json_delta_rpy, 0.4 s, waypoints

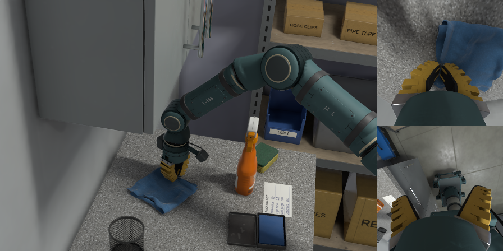R 459 75 248, 0 0 -100, 0 -100 0, 87. L 243 744 21, 0 0 -100, -91 41 0, 1. Camera -905 384 1058, 78 22 -59, 31 -95 5

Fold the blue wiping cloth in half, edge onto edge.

{"left": {"position": {"x": -0.3, "y": 0.7, "z": 2.0}, "rotation": {"roll": 0.0, "pitch": 0.0, "yaw": 0.5}}}
